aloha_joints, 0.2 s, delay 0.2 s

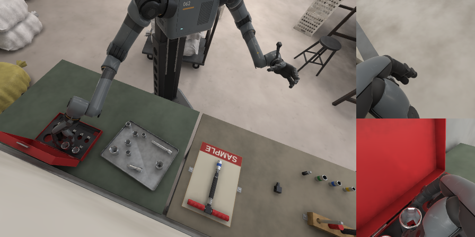R joints -16 31 31 76 1 -48 106, 309 -786 42, 55 -18 -81, -43 -90 -10, 18, tips 17 22 124, 25 69 125, 6 45 63, -14 43 57. L joints -6 50 -15 108 8 25 125, 559 232 342, 27 -95 17, -93 -31 -20, 96, tips 17 13 122, 29 -106 123, 6 -107 125, -18 -107 121. Torso joints 735. Base. Camera 767 -516 854, -37 32 -87, 49 87 11
[-0.107, 0.868, -0.256, 1.882, 0.145, 0.431, 2.186, 1.00, 0.017, 0.013, 0.122, 0.029, -0.106, 0.123, 0.006, -0.107, 0.125, -0.018, -0.107, 0.121, -0.272, 0.546, 0.549, 1.327, 0.021, -0.834, 1.846, 0.19, 0.017, 0.022, 0.124, 0.025, 0.069, 0.125, 0.006, 0.045, 0.063, -0.014, 0.043, 0.057, 0.735, 0.000, 0.000, 0.000]

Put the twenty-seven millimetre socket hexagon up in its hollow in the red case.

[-0.108, 0.868, -0.256, 1.882, 0.146, 0.431, 2.186, 1.00, 0.017, 0.013, 0.122, 0.029, -0.106, 0.124, 0.006, -0.107, 0.125, -0.018, -0.107, 0.121, -0.266, 0.543, 0.547, 1.311, 0.013, -0.821, 1.849, 0.03, 0.020, 0.034, 0.121, 0.024, 0.057, 0.122, 0.006, 0.045, 0.063, -0.013, 0.043, 0.057, 0.735, 0.000, 0.000, 0.000]
